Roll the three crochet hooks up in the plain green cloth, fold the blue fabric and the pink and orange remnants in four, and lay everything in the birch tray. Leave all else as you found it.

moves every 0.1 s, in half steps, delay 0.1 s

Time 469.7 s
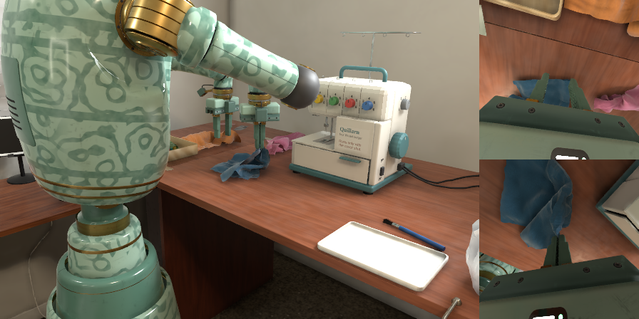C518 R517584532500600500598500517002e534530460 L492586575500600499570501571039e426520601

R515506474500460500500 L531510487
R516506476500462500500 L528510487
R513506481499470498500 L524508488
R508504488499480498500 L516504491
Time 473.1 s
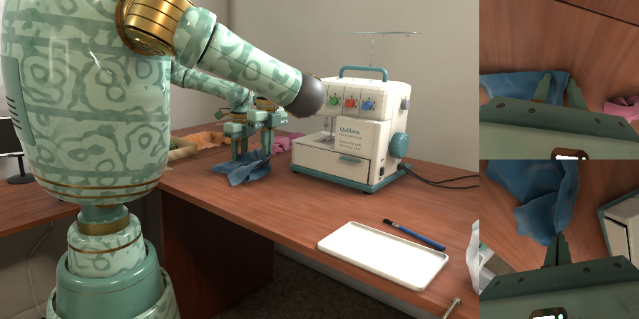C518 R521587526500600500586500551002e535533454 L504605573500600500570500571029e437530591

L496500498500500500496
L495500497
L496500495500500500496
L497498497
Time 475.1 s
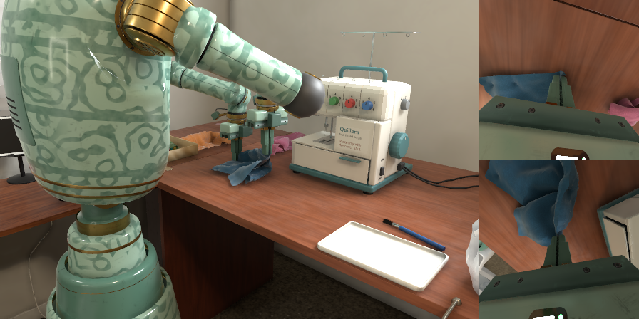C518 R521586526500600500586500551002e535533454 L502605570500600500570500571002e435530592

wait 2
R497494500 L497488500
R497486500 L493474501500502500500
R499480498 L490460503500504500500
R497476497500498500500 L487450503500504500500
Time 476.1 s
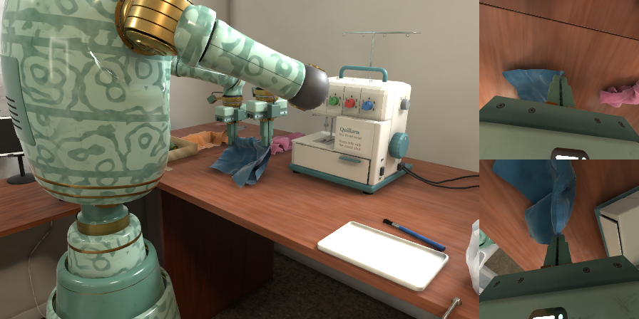C518 R520579525500600501585500552002e537528454 L497589571500600500574500568002e431521598

R489472493498496501500 L480448501500506500500
R486474493 L476450497500506500500
R481474490500498500500 L471454493501506502500
R477474488 L467458492500506503500
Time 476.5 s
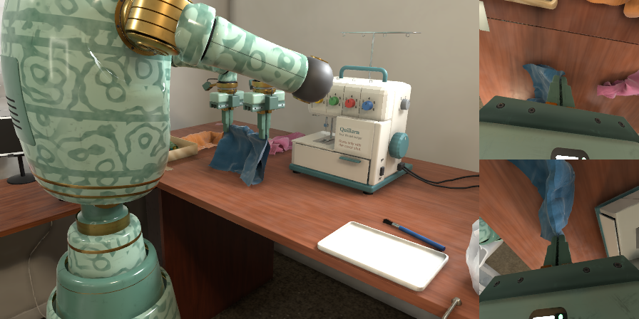C518 R518573524500600500584500554002e539524454 L492578571501600500576499565002e427515602

R476474487500498500500 L463462490498506501500
R473474486e506488500 L460464490500504500500
R470476486 L457464487500504500500
R469478485500498500500 L459466485498506501500
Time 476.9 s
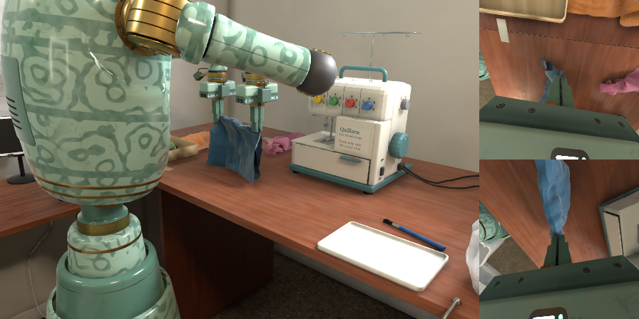C518 R512568521500600500584500555002e540521454 L484570569501600500579499562002e421510605

R467476483 L459466485498506501500
R467478483498498501500 L457468487500506500500
R467478483498498501500 L456468485500506500500
R466480482 L456470482500504503500
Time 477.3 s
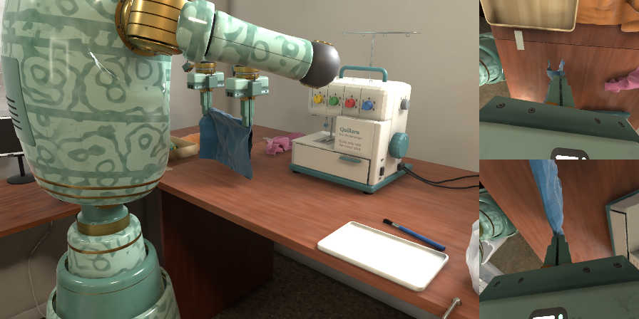C518 R505563517500600500583500556002e541516454 L475563566501600500581499558002e415506608

R463480479500498500500 L458472481
R460480474 L456478477500502500500
R455482472e501488504 L455482472
R455488472 L455486472
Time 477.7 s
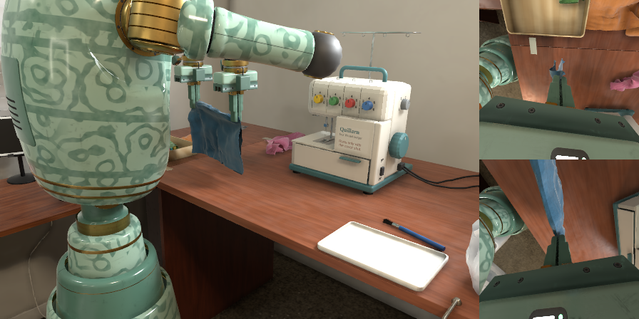C518 R497559512500600500582500557002e542512455 L465558561501600500582499557002e411502609

R465492477 L465490477
R477494483 L476494484
R487496490 L488498492
hold
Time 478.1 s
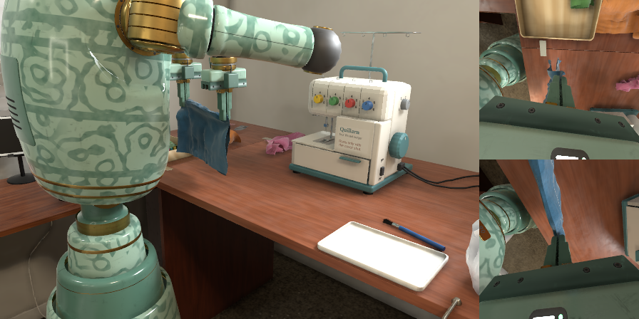C518 R491558508500600500582500557002e542510456 L460557558501600500582499557002e409501609

hold
hold
hold
hold
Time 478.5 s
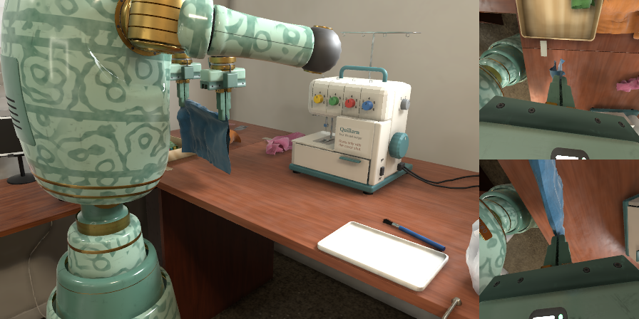C518 R491558508500600500582500557002e542510456 L460557558500600500582500557002e409501609

hold
hold
L499498498
hold
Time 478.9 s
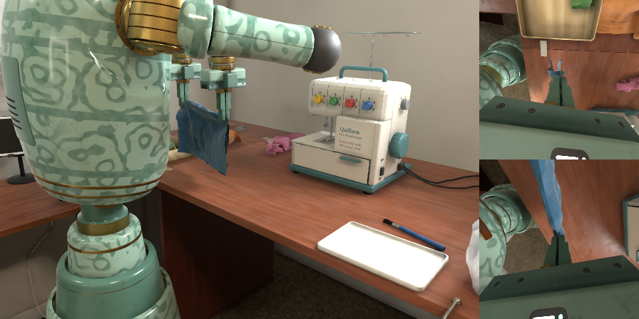C518 R491558508500600500582500557002e542510456 L460557558500600500582500557002e409501609

hold
hold
hold
hold
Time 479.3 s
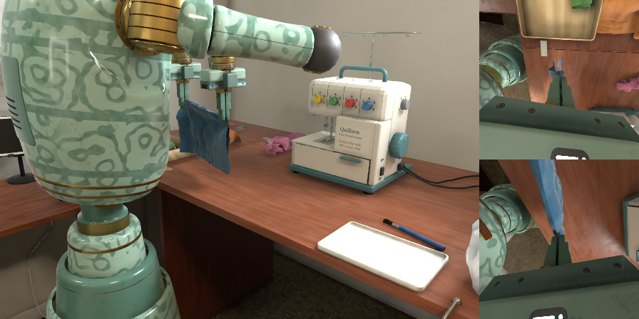C518 R491558508500600500582500557002e542510456 L460557557500600500582500557002e409501609

hold
hold
hold
hold
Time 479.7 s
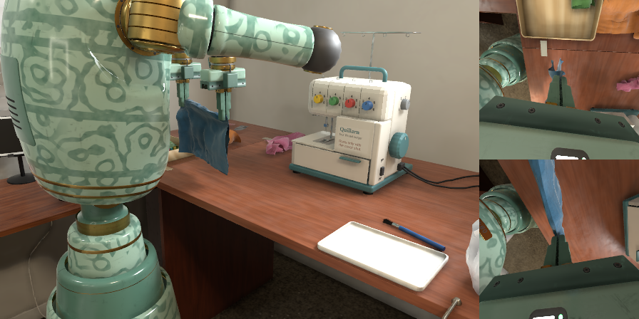C518 R491558508500600500582500557002e542510456 L460557557500600500582500557002e409501609

hold
hold
R500500497
R498504488500502500500 L502504493500502500500
R495508478500506500500 L505508485500506500500
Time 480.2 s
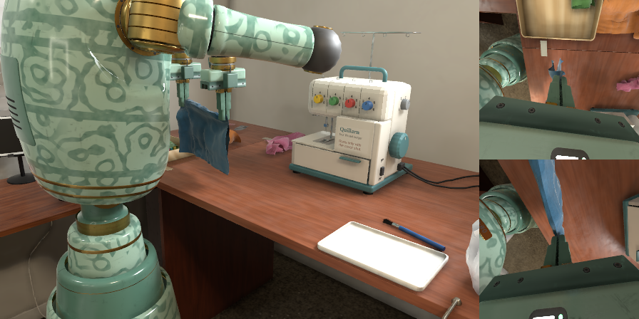C518 R491558507500600500583500556002e542510456 L460557557500600500583500556002e409501609

R494512468500508500500 L508512475500508500500
R493518461500510500500 L511516470500510500500
R495524460500510500500 L512522471500512500500
R500528466500510500500 L516526479500510500500
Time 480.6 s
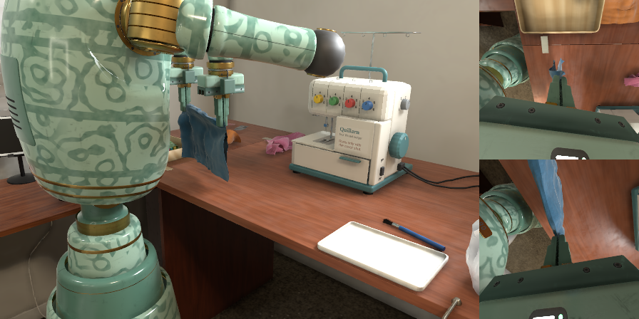C518 R490562500500600500586500550002e543513450 L462561551500600500586500550002e417504607

R510532484 L521532490500506500500
R520534499499502498500 L523536502
R525536508e494536481 L525536510
R526536512e492538481 L526534515
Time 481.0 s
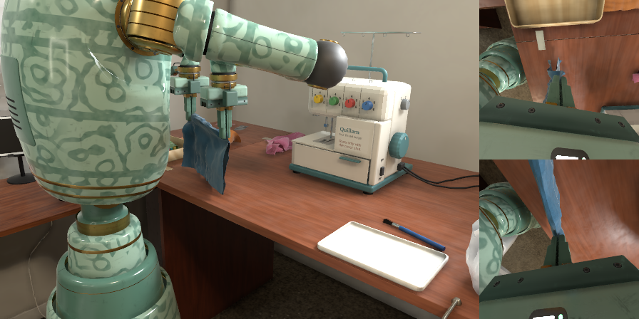C518 R493569499500600500588500548002e543519445 L467569551500600500588500548002e420509606

R527534514e491534484 L527534516
R529532515 L527534516
R530532517 L529534515
R531532515 L530532517
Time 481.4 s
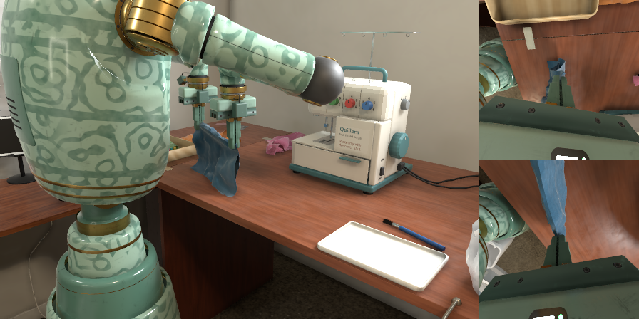C518 R499577502500600500588500548002e541525442 L474576554500600500588500548002e421515604

R530532514 L529532515
R530532514 L527532516
R529532515 L527532516
R530532517 L530532517
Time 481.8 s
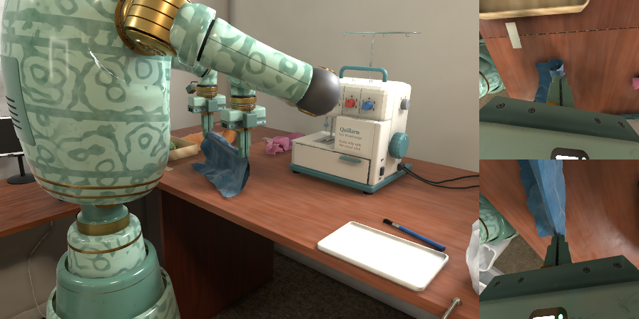C518 R506584506500600500588500548002e539530440 L480583558500600500588500548002e423519602

R530532517 L530532517
R530532514 L527532516
R531532515 L527532516
R530532517 L528532518
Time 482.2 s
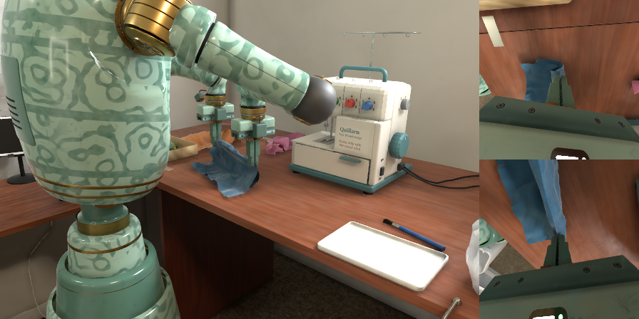C518 R512591509500600500588500548002e537534440 L486591561500600500588500548002e426523600

R530532517 L530532517
R531530515 L530530517
R531530515499500498500 L530530517
R531530515 L530530519
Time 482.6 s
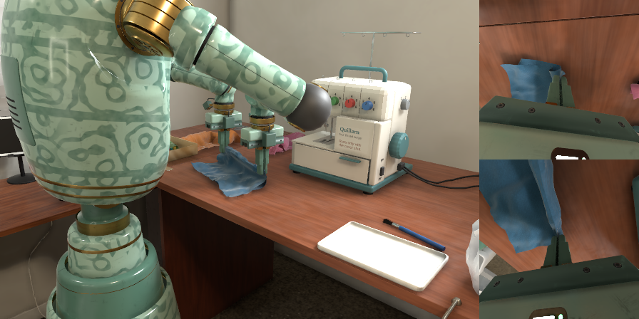C518 R519598513500600500588500548002e535537442 L493597565500600500588500548002e430527597

R534528518e488518510 L531528521
R534524518 L532524520
R529516515 L527516516
R519510510 L519510513
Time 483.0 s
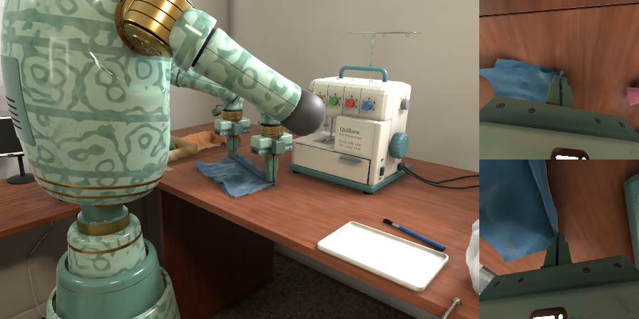C518 R525604516500600500588500548002e533540444 L499603568500600500588500548002e434530593

R510504505 L509504508
hold
hold
hold
R505496503500500500528 L503496503500500500528
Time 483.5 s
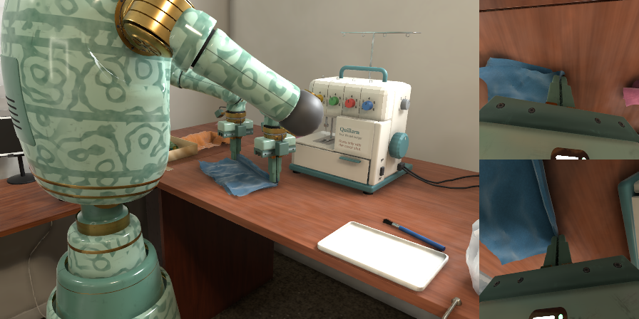C518 R527605517500600500588500548002e533540445 L501604569500600500588500548002e434531592

R511492504 L508494506
R515490508 L515492508
R518490511 L519490510
R518488511 L519486510
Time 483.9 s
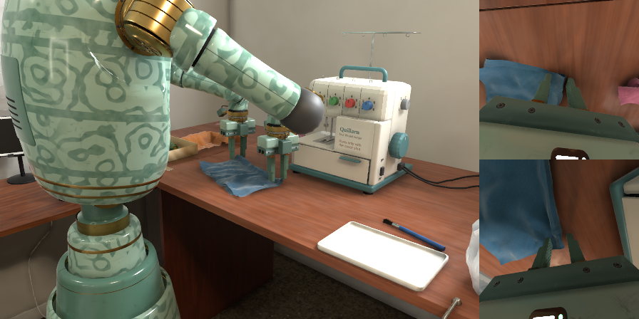C518 R530603518500600500588500548030e533539446 L504603571500600500588500548030e436530592

R516482510 L515482508
R511478507 L510478505
R503476503 L504476502
R500474500 L500474500
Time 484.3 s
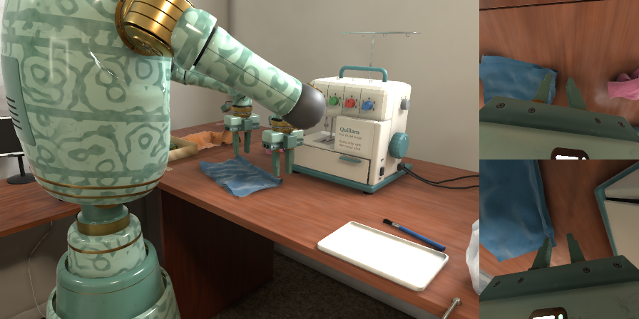C518 R532600520500600500588500548030e534537447 L506599572500600500588500548030e438528591

R500472500 L500474500
R500474500 L500474500
R500476500 L500476500
R500480500 L501480502
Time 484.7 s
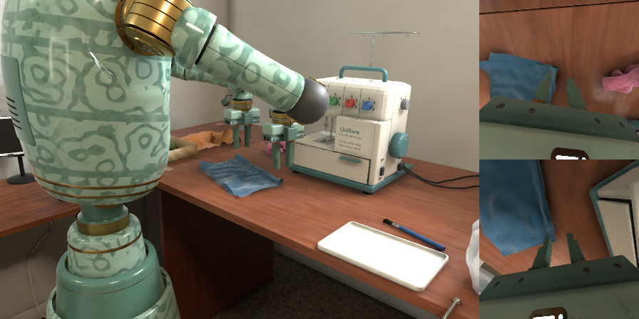C518 R532594520500600500588500548030e536534447 L506593573500600500588500548030e438525593

R500486500 L502486499
R500492500 L499492498
hold
hold
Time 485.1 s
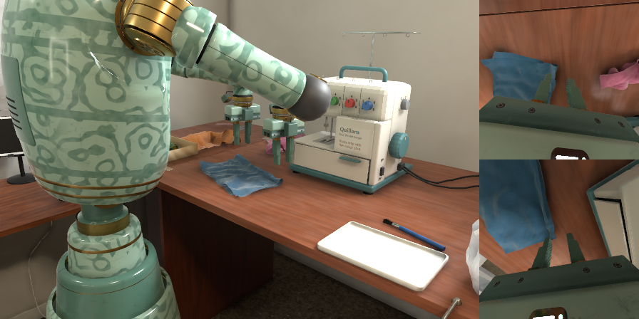C518 R533592520500600500588500548030e537533447 L506591572500600500588500548030e438524593

hold
R488498502500508500510 L500500500500508500510
R477498504500516500500 L497500500500518500500
R465496506502524499500 L496498501500526500500
R457494508503532500500 L494498500500532500500
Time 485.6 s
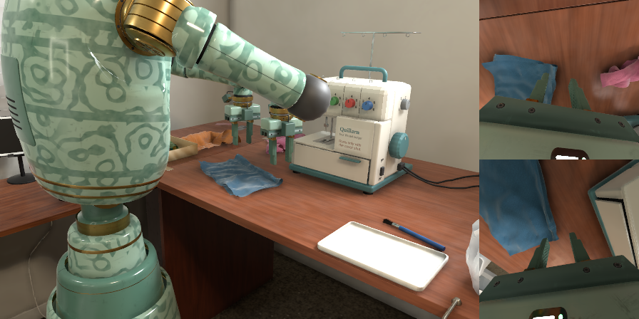C518 R529592521500600500591500540040e536533448 L506591573500600500592500540040e438524594

R454496508501534502500 L494500500500534500500
R454496510500534500500 L496500501500534500500
R454494510500534500500 L494500502500534500500
R455494509500536500500 L493498501500534500500
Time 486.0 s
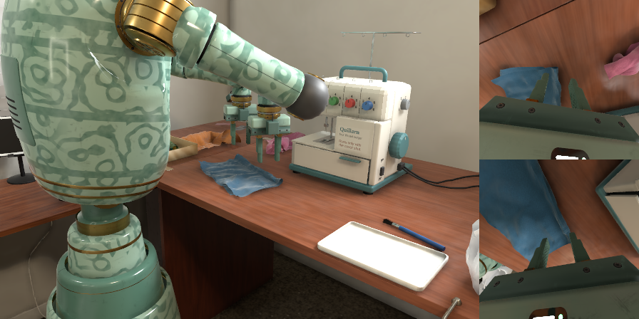C518 R520591523500600500599500516040e536533452 L505591573500600500599500516040e437525594

R455496509501536502500 L494498500500534500500
R455496509501534502500 L496500501500534500500
R455496512500534500500 L496500501500534500500
R456498514500534500500 L494500500500534500500
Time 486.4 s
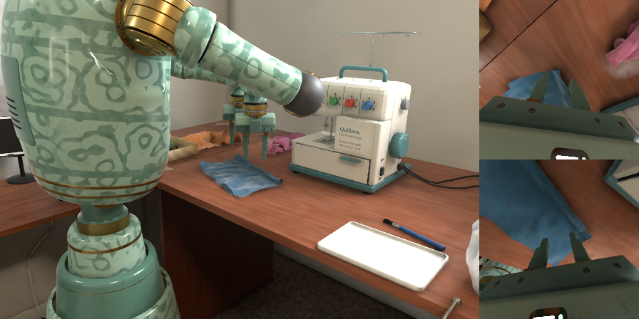C518 R510590525500600500600500490040e535532457 L504591573500600500600500490040e436526594

R457498518502534499500 L494500500500534500500
R456500519502534499500 L494500500500534500500
R453500525501534502500 L494498500500534500500
R449500530501534502500 L494500500500534500500
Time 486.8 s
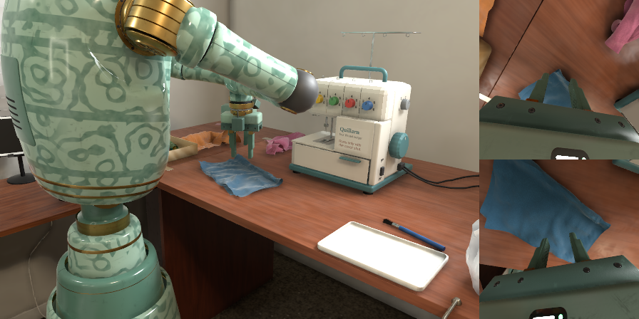C518 R501590529501600500594499465040e532532464 L503592573500600500594500465040e435526594

R449502536501534502500e471506546 L496500501500534500500
R449504538500534500500e466508547 L496500501500534500500
R451504541500534500500 L494498500500534500500
R453504543503534500500 L493500498500534500500
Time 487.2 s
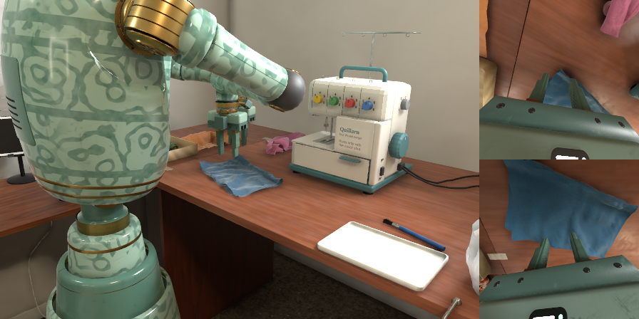C518 R490591537500600499582500442040e525532474 L502592573500600500582500442040e434527595

R451504544503534500500 L494500500500534500500
R451506544502534499500 L494500500500534500500
R451506544502534499500 L494500500499534498500
R454506542503534500500 L494500500499532498500
